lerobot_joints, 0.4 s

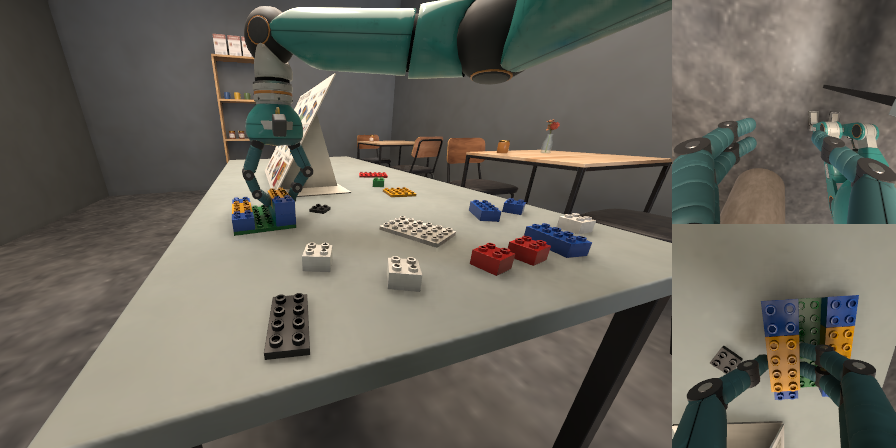R joints 106 49 -61 78 82 -94 -34, 613 -130 41, 1 2 -100, 8 100 2, 27, tips 0 -23 144, 12 22 146, -12 22 146. L joints 136 125 -83 131 -66 101 -52, 330 391 195, 0 0 -100, 0 -100 0, 60, tips 0 39 145, 12 -38 147, -12 -38 147. Torso joints 308. Base. Camera 170 -39 150, 85 -39 -35, -42 -91 0
{"right_j1.pos": 105.8, "right_j2.pos": 48.9, "right_j3.pos": -60.9, "right_j4.pos": 78.1, "right_j5.pos": 81.9, "right_j6.pos": -94.2, "right_j7.pos": -34.2, "right_grip.pos": 22, "right_thumb_x.pos": 0.0, "right_thumb_y.pos": -22.6, "right_thumb_z.pos": 143.8, "right_index_x.pos": 11.5, "right_index_y.pos": 21.7, "right_index_z.pos": 145.9, "right_middle_x.pos": -11.5, "right_middle_y.pos": 21.9, "right_middle_z.pos": 145.5, "left_j1.pos": 136.3, "left_j2.pos": 124.6, "left_j3.pos": -82.6, "left_j4.pos": 131.4, "left_j5.pos": -66.3, "left_j6.pos": 100.6, "left_j7.pos": -52.0, "left_grip.pos": 48, "left_thumb_x.pos": 0.0, "left_thumb_y.pos": 39.3, "left_thumb_z.pos": 145.3, "left_index_x.pos": 11.5, "left_index_y.pos": -38.2, "left_index_z.pos": 146.6, "left_middle_x.pos": -11.5, "left_middle_y.pos": -38.2, "left_middle_z.pos": 146.6, "t1.pos": 307.9, "forward.pos": 0.0, "left.pos": 0.0, "turn_left.pos": 0.0}

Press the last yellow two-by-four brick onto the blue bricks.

{"right_j1.pos": 106.8, "right_j2.pos": 49.1, "right_j3.pos": -60.5, "right_j4.pos": 78.4, "right_j5.pos": 82.4, "right_j6.pos": -95.7, "right_j7.pos": -34.0, "right_grip.pos": 39, "right_thumb_x.pos": 0.0, "right_thumb_y.pos": -37.3, "right_thumb_z.pos": 144.9, "right_index_x.pos": 11.5, "right_index_y.pos": 36.5, "right_index_z.pos": 146.0, "right_middle_x.pos": -11.5, "right_middle_y.pos": 36.6, "right_middle_z.pos": 145.6, "left_j1.pos": 136.3, "left_j2.pos": 124.6, "left_j3.pos": -82.5, "left_j4.pos": 131.4, "left_j5.pos": -66.2, "left_j6.pos": 100.6, "left_j7.pos": -52.0, "left_grip.pos": 48, "left_thumb_x.pos": 0.0, "left_thumb_y.pos": 39.1, "left_thumb_z.pos": 145.4, "left_index_x.pos": 11.5, "left_index_y.pos": -38.9, "left_index_z.pos": 146.5, "left_middle_x.pos": -11.5, "left_middle_y.pos": -38.9, "left_middle_z.pos": 146.5, "t1.pos": 308.1, "forward.pos": 0.0, "left.pos": 0.0, "turn_left.pos": 0.0}
